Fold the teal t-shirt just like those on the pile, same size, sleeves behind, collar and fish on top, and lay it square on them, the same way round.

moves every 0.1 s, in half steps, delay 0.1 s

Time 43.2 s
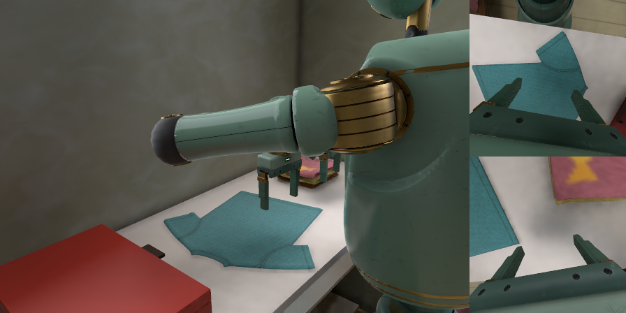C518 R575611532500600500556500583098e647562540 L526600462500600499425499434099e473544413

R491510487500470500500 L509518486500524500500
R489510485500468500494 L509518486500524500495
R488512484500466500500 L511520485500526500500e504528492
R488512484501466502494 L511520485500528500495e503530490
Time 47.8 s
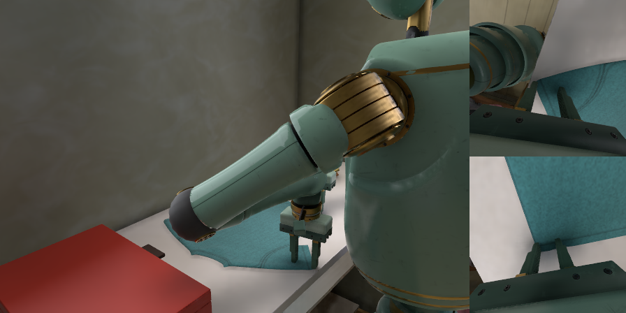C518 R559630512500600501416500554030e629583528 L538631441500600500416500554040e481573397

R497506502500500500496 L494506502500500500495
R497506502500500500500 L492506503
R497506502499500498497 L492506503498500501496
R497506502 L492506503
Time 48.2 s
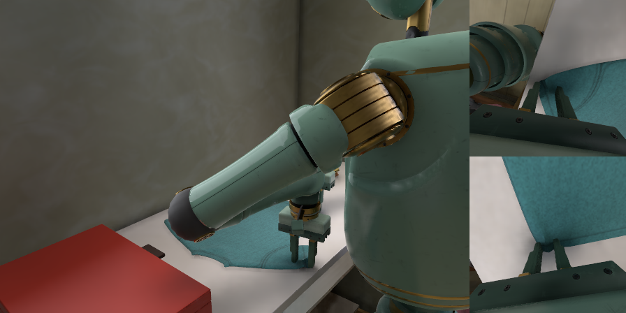C518 R558630512500600500416499554020e629583528 L537631442500600500416500554027e481573396

R497506502500500500497 L492506503500500500495
R497506502 L492506503
R497506502500500500497 L492506503500500500496
R495506504
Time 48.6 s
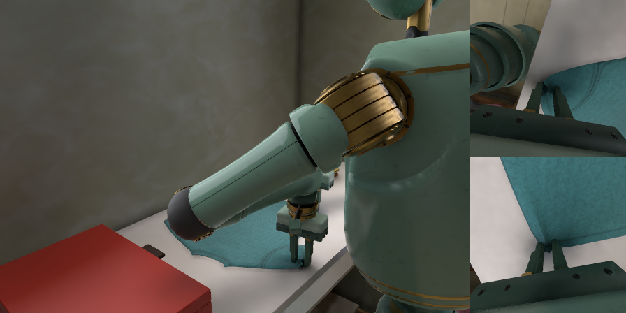C518 R558630512500600501416499554014e628583528 L536631442500600500416500554018e481572396

R497506502499500498496 L495506504498500501495
R497506502 L494506505
R497506502500500500497 L494506505500500500496
R497506502 L492506503
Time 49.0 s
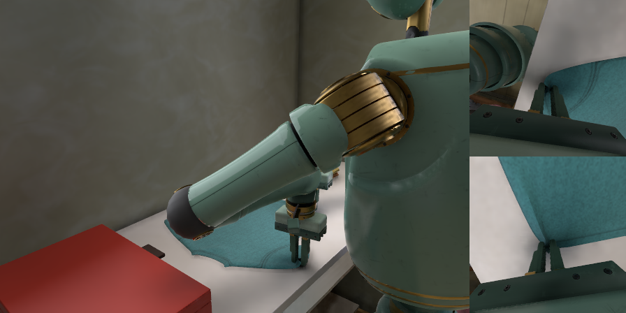C518 R557630513500600500416500554005e627583528 L535631443500600500416500554009e480572397

L494506502500498500497
R498506501
L497506502
hold
hold
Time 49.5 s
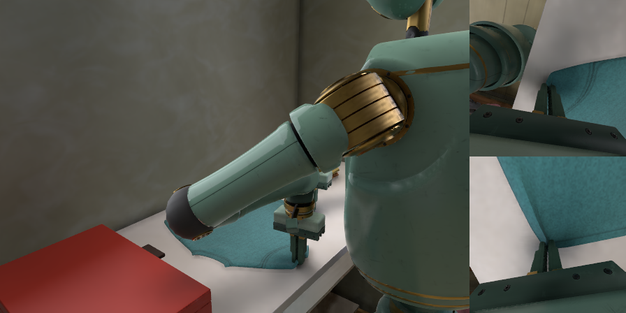C518 R557630513500600500416500554005e627583528 L535631443500600500416500554005e480571396

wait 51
R500500500 L497494502
R498494501499500498500 L496480501
R498492501 L497472502499502498500
R500490500498500497500 L497472502
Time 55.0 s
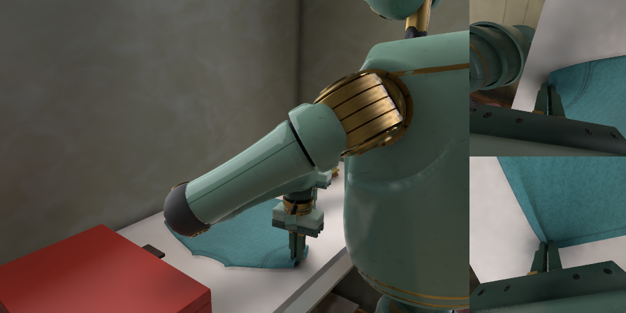C518 R556630513500600500416500554005e626583528 L534628444501600500416501554005e479570397

R500490500498500497500 L494472505498500497500e492486503
R497490502496500495500 L491470504
R497490502495500494500 L487468507496500495500
R497488502494500492500 L484468509495500494500
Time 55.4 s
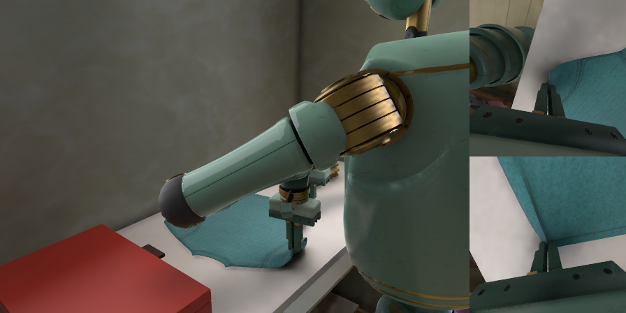C518 R556628514503600498416504554005e625582530 L532622445503600498416503554005e477567398

R494488502494500492500 L482470513494500492500
R492490503493500490500 L478470514494500492500
R492490503493500487500 L473470517493500490500
R494490505492500486500 L471472518495500489500
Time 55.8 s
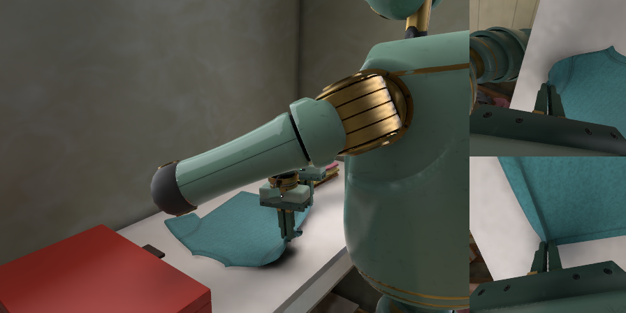C518 R555626514510599493417512554005e620579532 L528615447508599494416510554005e474561398

R492490506489500485500 L468476521493500487500
R490490507489500485500 L465478520492500489500
R489490505491500484500 L464482521491500487500
R490492507490500483500e461486501 L462484525492500486500
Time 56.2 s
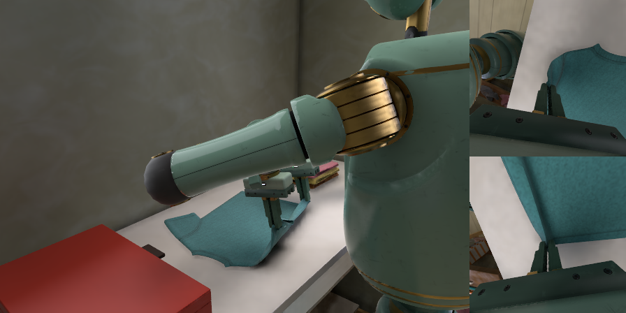C518 R553624516521597486419525553005e614575534 L521610452517598489418520553005e472556398

R489494505490500483500 L460488527492500486500
R489496505490500483500 L457492526492500489500
R489496508490500483500 L457496526492500489500
R489498508488500484500 L457500526491500487500
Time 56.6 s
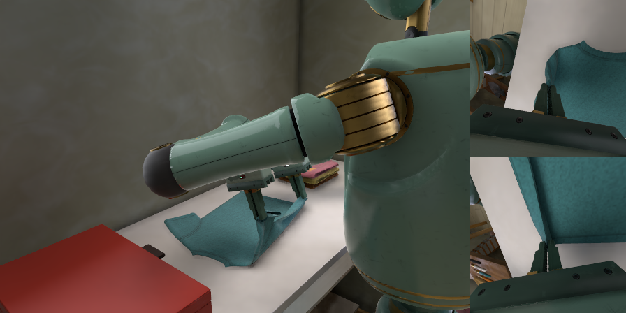C518 R551623517533592479423539550005e605572534 L512608458527595483420532551005e472553399

R489500505489500485500 L460504527492500486500
R489500505491500484500 L460510527493500487500
R490502507492500486500e459478495 L462514523493500490500
R490502507493500487500e464478494 L464516521494500492500
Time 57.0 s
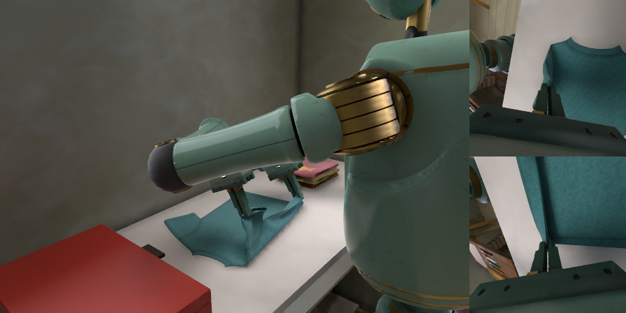C518 R548623519544585472428552546005e597568534 L503610463536590477424543549005e473553404

R492504506492500489500e466484490 L468520521494500492500
R494504505493500490500e467488489 L470522520495498494500
R492506503494498492500e472490488 L473524517495500494500
R494506502497500492500e475492489 L476526515496500495500
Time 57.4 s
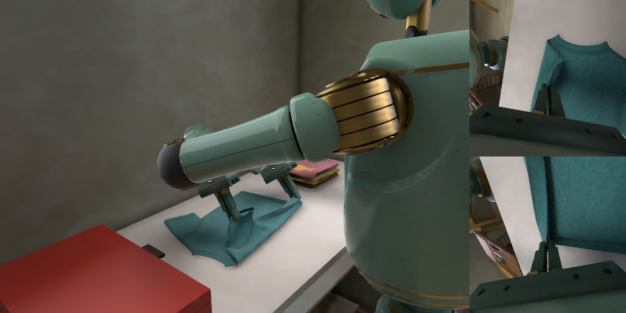C518 R546624520550580467433560543005e589564532 L496614468542587473427550546005e476554411

R495506504498500494500 L481528511498500497500
R497506502498500497500 L484528509499500498500
R497508502 L487528509
R498508501 L490528507
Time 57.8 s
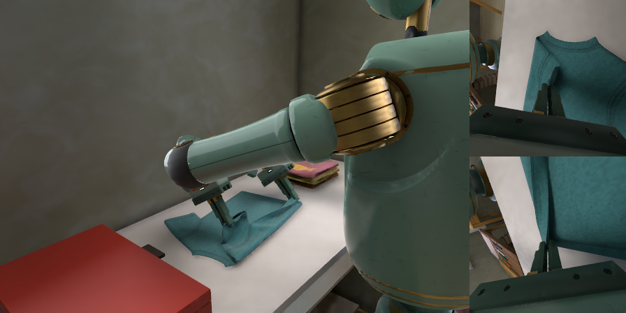C518 R545625521553577465435564542005e585563529 L492620470545585471429553546005e479557416

R498508501 L492528506
R499508498 L495526504
R500508500 L497524502
R500506500 L500522500
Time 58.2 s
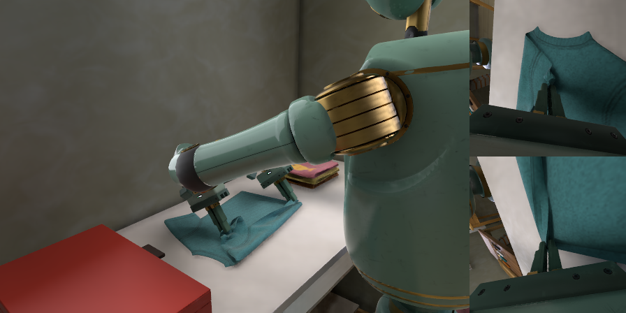C518 R545627521553577465435564542005e584564528 L491626471545585471428553545005e482560419

L500514500
hold
R502500499
R502500499499500498500
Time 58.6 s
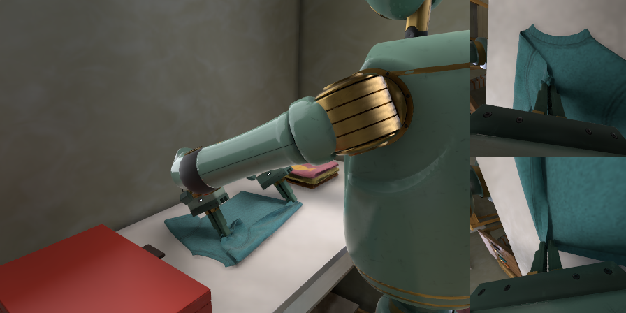C518 R544628521553577465435564542005e583565527 L491628472544585471428553546005e483561420

hold
hold
L506500495
R503498498500500500513 L511498492500500500514
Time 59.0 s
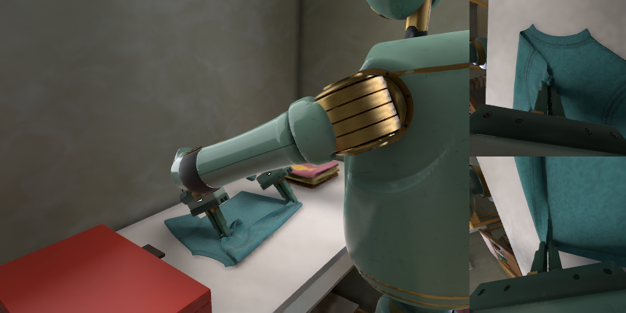C518 R544628521554576465436564541005e583565527 L491628472544585471428553546005e483561420

R506496495 L513496491
R511492495 L511494492
L506496495
R502498499501500502500 L502496499
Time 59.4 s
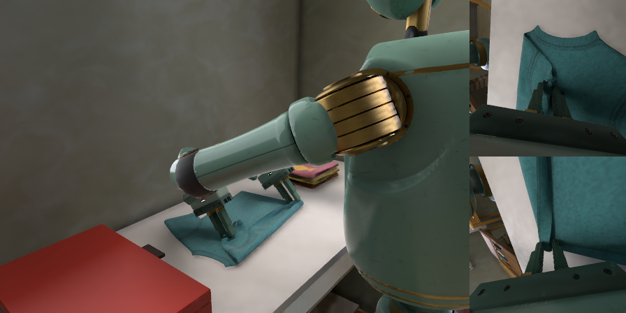C518 R546627520554577465436564541018e584565528 L493628470544585471428553546019e482561417

R494496502502500503500 L495496504501500502500
R487494507505500506500 L487496509504500505500
R484494512506500508500 L484494512506500508500
R485496511506500508500 L483494510506500508500
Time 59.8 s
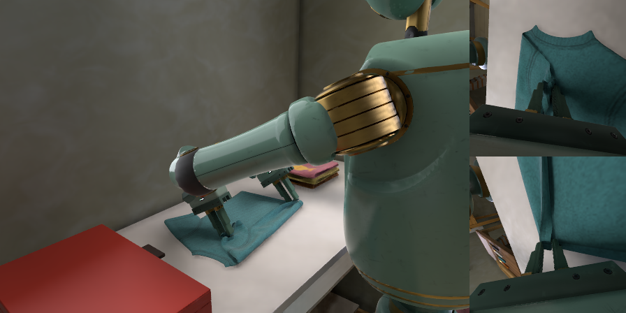C518 R544626521551579467434561543018e585564529 L491627471542586473427550546019e482561418

R484496509503500508500 L484494509506500508500
R484494509504500509500 L484496509506500508500
R483494510506500508500 L485496511506500508500
R483494510506500508500 L485494511504500509500
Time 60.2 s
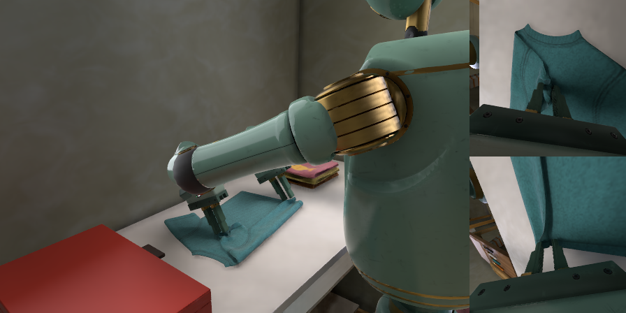C518 R541625523547583470430556545018e585564529 L487626473537590476424544548019e481560417

R484496509506500508500 L483494510504500509500
R487496509506500508500 L484496509505500506500
R492496506 L492496506504500505500
hold
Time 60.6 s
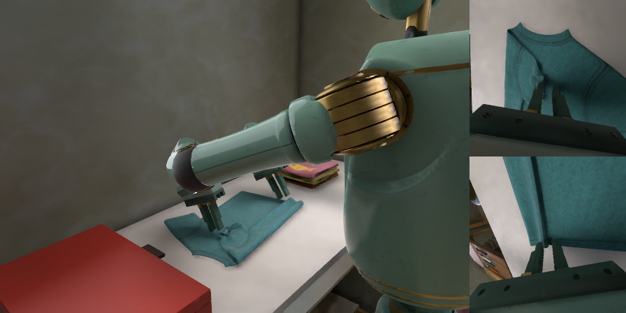C518 R537625526542587473427550547018e584563529 L484625475532592479422538550019e481559418

hold
L500500500
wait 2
R497500502501500502500 L513496493507500510495
R492500503502500503504 L526494488512500521491
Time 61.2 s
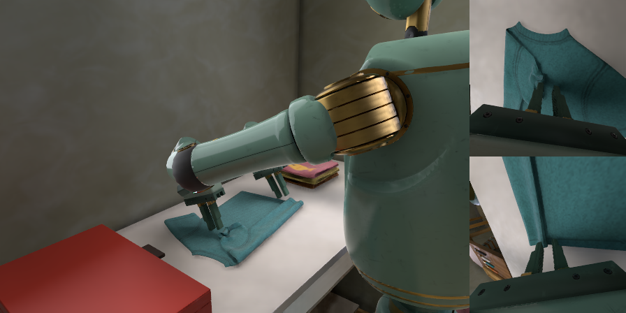C518 R537624526542587473427550547018e584563529 L484625476532593480422538550019e481559418

R489500505504500505500 L534492485515500524500
R487500507504500505500 L534492485514500522500e488508457
R487500509502500506500 L534498485512500521500
R486498508503500508500 L534506485514500519491
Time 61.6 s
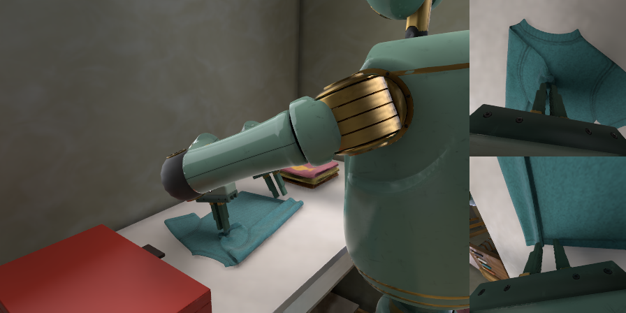C518 R535625527540588475426547548022e583563528 L490624473516598489417519553009e477560408

R486500508505500506500 L533510484514500519500
R484500509506500508503 L531510485511500519500
R483500510506500508500 L521512492505500511500
R484500512506500508500 L509516496
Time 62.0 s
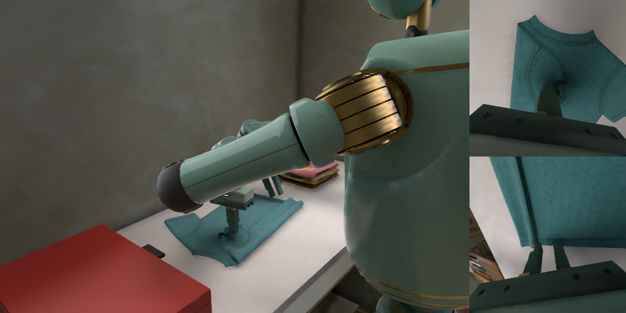C518 R532625529535591477424542549024e582563528 L497626470501600499416502554000e476562402

R482500513506500508497 L502516499
R481500511504500509500 L500516500
R481498511504500509500 L495510504
R481498511506500508500 L487502507
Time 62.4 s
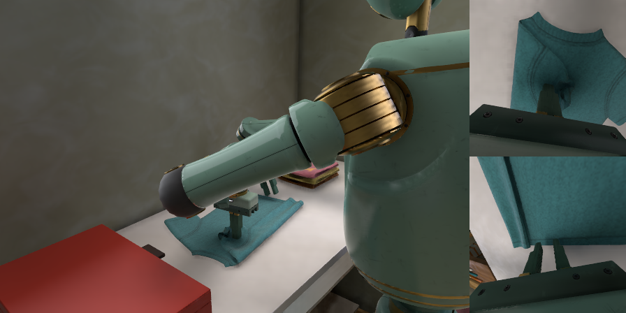C518 R528625532530593481421536551022e581563527 L498629470500600499416500554000e477564402

R479500512506500508500 L483498507
R479500512506500508500 L481498509
R479498512507500510505 L481500509
R478498514507500510503 L481500509
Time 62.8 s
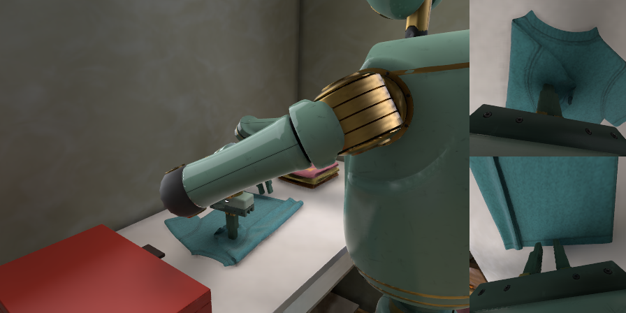C518 R524625534524596484420529552022e580562526 L495630471500600499416501554000e477564403

R479500512505500511500 L482500506
R479500512504500509500 L482498506
R481500514506500508500 L481498509
R479498512506500508500 L483500510
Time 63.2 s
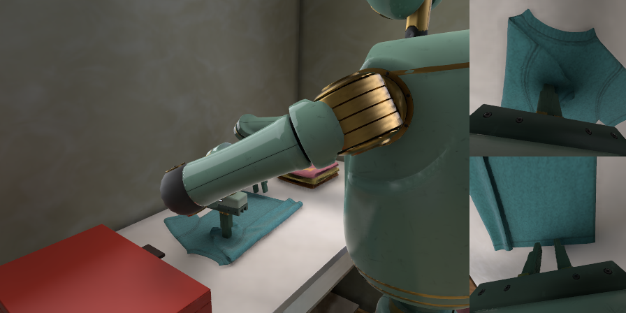C518 R519625537518598488418521553025e578561526 L491630473500600499416501554000e477564403

R481500511507500510500 L481500509
R481500511507500510503 L483498507
R481500511506500508500 L483498507
R481498511503500508500 L481500509
